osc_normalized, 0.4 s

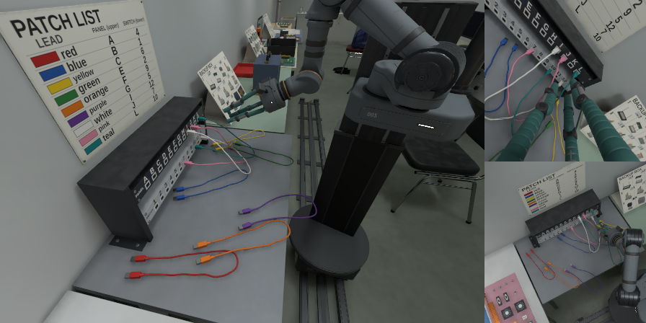R 245 -467 202, 35 -81 -48, 18 -44 88, 30. Base. Camera 843 -49 576, -66 -41 -63, -52 86 -1

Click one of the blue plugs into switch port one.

[0.487, 0.224, -0.159, -0.014, -0.007, 0.194, 0.53, 0.000, 0.000, 0.000]
